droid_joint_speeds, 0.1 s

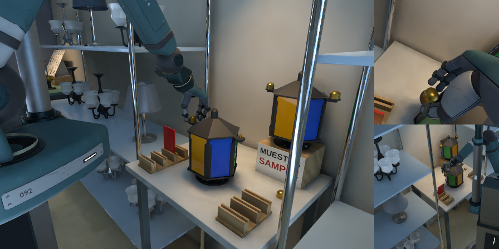R joints -69 23 121 -4 21, 225 508 188, -17 14 -97, 60 80 1, 32, tips 14 22 124, 25 69 126, 5 69 125. Torso joints 651. Base. Camera 502 -223 427, -36 88 -32, 92 38 0

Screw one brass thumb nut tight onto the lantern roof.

[-0.09, 0.03, -0.20, 0.34, -1.45, 0.65, 0.000, 0.000, 0.000, 0.000, 0.000, 0.000, 0.000, 0.000, 0.000, 0.000, 0.000, 0.000, 0.00]
